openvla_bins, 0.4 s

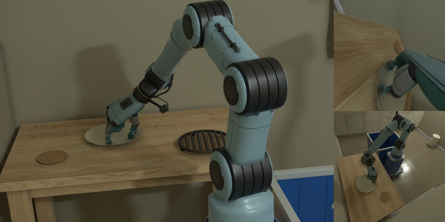R -157 91 1867, -14 73 67, -89 21 -41, 38, tips 17 17 148, 17 94 150, 8 51 89, -12 47 79, -25 47 71. Camera 761, -6 -93 -35

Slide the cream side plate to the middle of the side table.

151 142 87 126 128 125 85 128 128 128 128 128 128 128 128 128 128 128 128 128 128 128
